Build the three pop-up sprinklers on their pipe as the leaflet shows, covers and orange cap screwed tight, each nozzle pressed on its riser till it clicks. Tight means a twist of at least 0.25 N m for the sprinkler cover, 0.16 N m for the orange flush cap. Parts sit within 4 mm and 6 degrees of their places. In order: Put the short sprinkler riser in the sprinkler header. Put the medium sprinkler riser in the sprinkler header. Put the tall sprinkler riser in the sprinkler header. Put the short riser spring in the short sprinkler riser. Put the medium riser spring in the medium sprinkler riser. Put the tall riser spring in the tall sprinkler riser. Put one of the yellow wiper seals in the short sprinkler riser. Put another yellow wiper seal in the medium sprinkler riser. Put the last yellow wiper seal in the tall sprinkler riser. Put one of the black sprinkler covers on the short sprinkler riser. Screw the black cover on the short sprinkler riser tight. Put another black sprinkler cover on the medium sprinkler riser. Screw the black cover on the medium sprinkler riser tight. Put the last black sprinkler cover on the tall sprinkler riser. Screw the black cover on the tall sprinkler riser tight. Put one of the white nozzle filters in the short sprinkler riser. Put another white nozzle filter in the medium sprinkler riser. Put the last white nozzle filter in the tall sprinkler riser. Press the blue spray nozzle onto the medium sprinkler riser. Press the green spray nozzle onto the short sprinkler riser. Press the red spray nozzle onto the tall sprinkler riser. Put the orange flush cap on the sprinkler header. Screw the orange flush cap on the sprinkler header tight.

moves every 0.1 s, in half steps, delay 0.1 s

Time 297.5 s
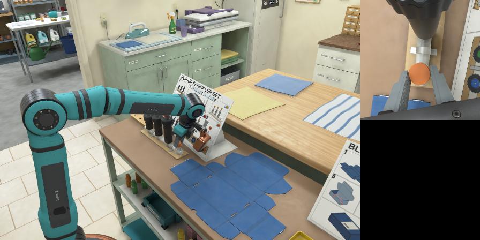C530 R492682519472593524564499577031

R498498500500626500500
R498498500500622502500
R498498500500614502500
R498498500500606502500
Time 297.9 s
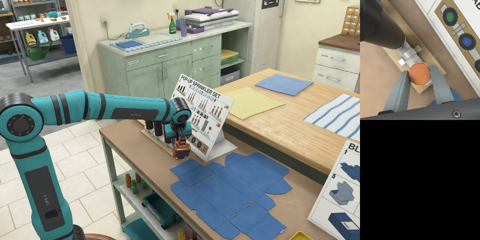C530 R492682519498593537600499509031

R498496500500592502500
R498496500502562502500
hold
hold
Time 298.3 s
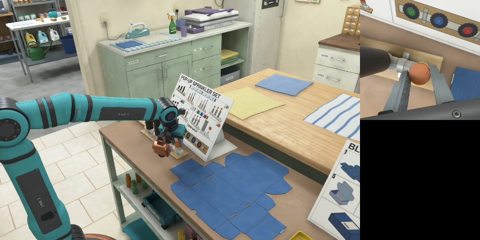C530 R492682519518593532588499453031

hold
R498496500502500502510
hold
hold
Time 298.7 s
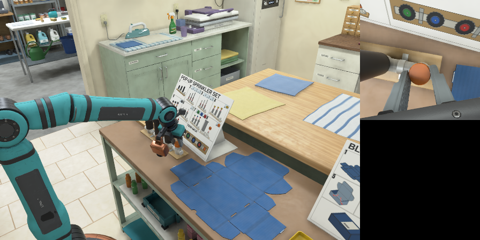C530 R492682519519593532586500450037

R498498498500478500500
R498498498500444500500
R498498498500414500500
R500498500500396500500
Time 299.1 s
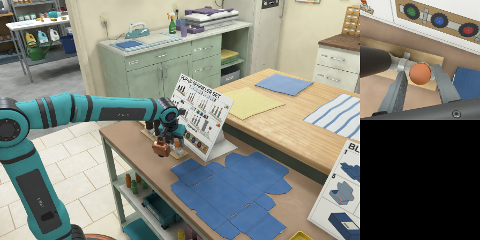C530 R492682519514593534592500461041

R498498500500388500500
R500498500500380500500
R498498500500374500500
R498498498500372500500
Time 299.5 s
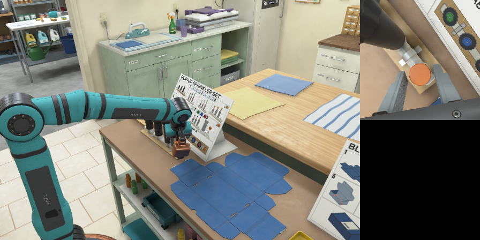C530 R492682519490593535596500526041

R498498498500374500500
R498498498500406500500
R498498500500448500500
hold
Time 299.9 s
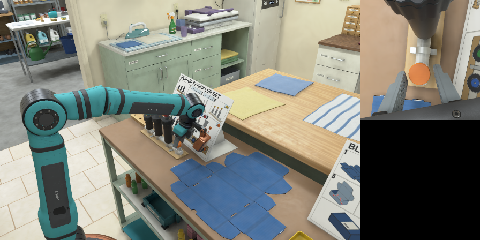C530 R492682519469593519553500585041

R496496498
hold
R498498500500502500477
hold
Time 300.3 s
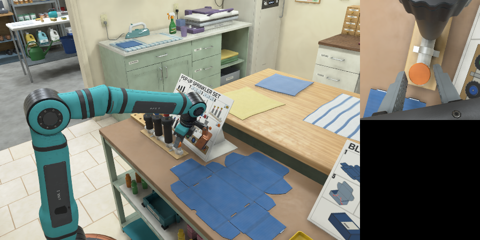C530 R492682519468593517546500589041

hold
hold
R498498500500502500500
R498498500500536500500
R498498500500580500500
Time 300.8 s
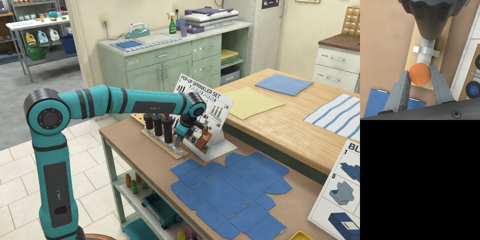C530 R492682519468593517547500588031

R498498500500616500500
R498498500500628500500
R498498500500626500500
R498498500500622500500
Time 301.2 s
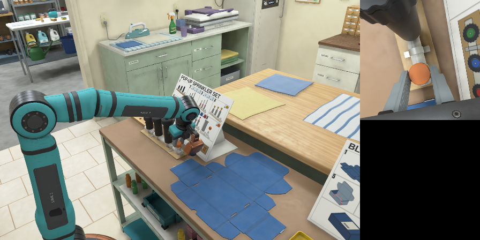C530 R492682519483593532588500548031

R498498500500614502500
R498498500502608502500
R498498500502596502500
R498498500502566500500
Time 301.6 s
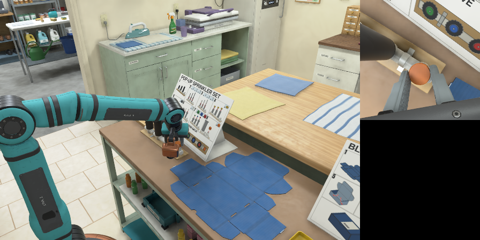C530 R492682519506593536599499485031

hold
hold
hold
hold
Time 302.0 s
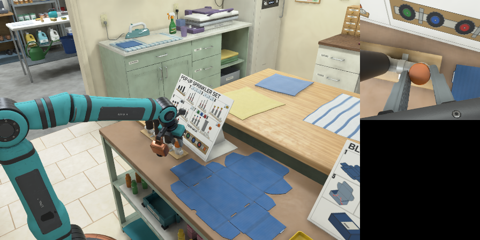C530 R492682519519593531587499450031

R498498500502500500510
hold
hold
hold
R498496498500480500500
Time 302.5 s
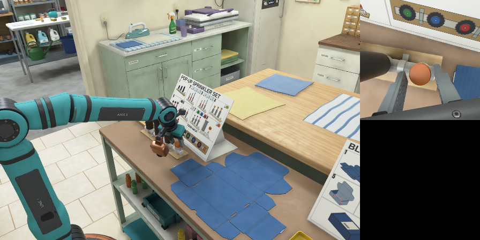C530 R492682519519593532586500450041

R498496498498448500500
R500498498498418500500
R500498500500398500500
R498500500500388502500
